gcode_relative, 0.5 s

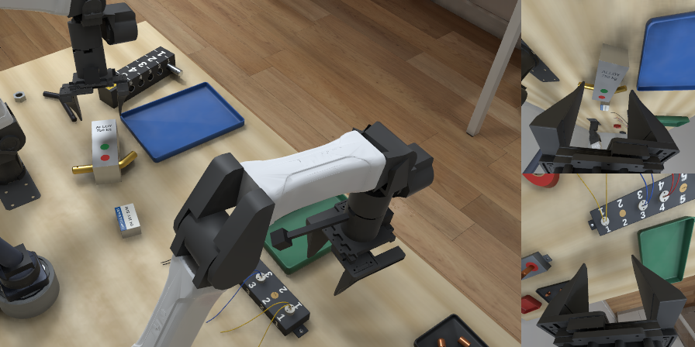R 397 -294 115, -2 5 -100, 9 100 5, 75. L 264 274 90, -13 -35 -93, 94 -34 -1, 75. Camera -10 -654 881, 42 56 -72, 83 -56 4

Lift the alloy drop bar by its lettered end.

T2 G91 G1 X-1.2 Y-5.6 Z-30.7 A-0.7 B0.4 C-2.3 S68.8
